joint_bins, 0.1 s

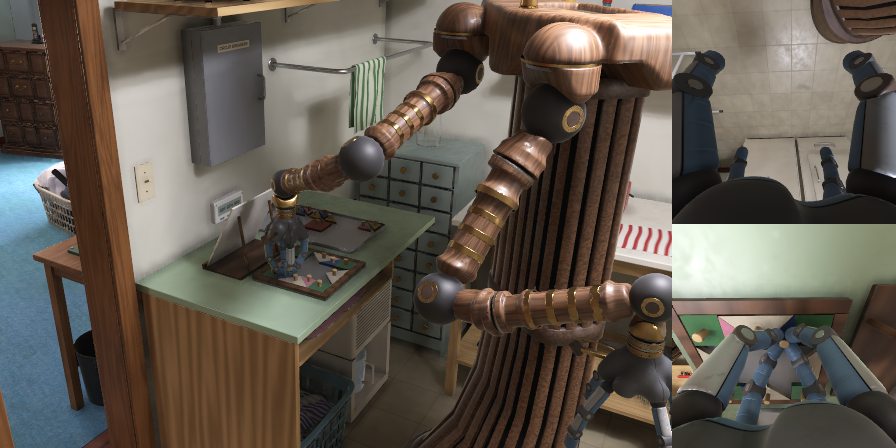R joints -41 73 120 106 -63 -68 12, 555 -345 37, 0 0 -100, 4 -100 0, 10, tips 0 -15 179, 15 0 179, 0 15 179, -14 0 179. L joints 10 38 103 130 -41 -113 -45, 80 623 136, 0 0 -100, 0 -100 0, 195, tips 0 110 179, 110 0 179, 0 -110 179, -110 0 179. Torso joints 564. Base. Camera 823 1430 959, -21 -89 -39, -97 23 1

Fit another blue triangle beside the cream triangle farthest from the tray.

128 128 128 128 128 128 128 15 128 128 128 128 128 128 128 128 128 128 128 128 128 128 128 128 128 128 128 255 128 128 128 128 128 128 128 128 128 128 128 128 128 128 128 128
